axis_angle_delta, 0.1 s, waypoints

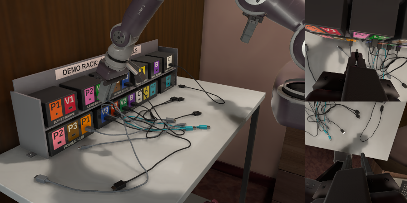R 332 -300 293, 27 11 -96, 35 -94 -1, 29. L 624 192 155, 42 -3 -91, -6 -100 0, 10. Base. Camera 42 852 490, 48 -79 -38, -85 -52 1

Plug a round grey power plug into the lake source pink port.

right position: 0.1 0.1 -0.1; rotation: 0.03 1.00 0.00 0.2
left position: 2.2 -1.4 -1.3; rotation: -0.04 0.00 1.00 2.8; gripper: 0.0
base: 0.0 0.0 0.0
